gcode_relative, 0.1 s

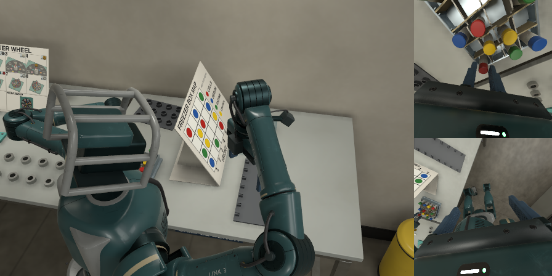R 328 -129 447, 0 0 -100, 0 -100 0, 110. L 164 500 73, -3 18 -98, -100 -5 2, 27. Base. Camera -34 -644 1122, 33 66 -68, 88 -47 -2

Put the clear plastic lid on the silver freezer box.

T2 G91 G1 X0.0 Y0.0 Z4.9 A0.0 B0.0 C0.0 S33.7
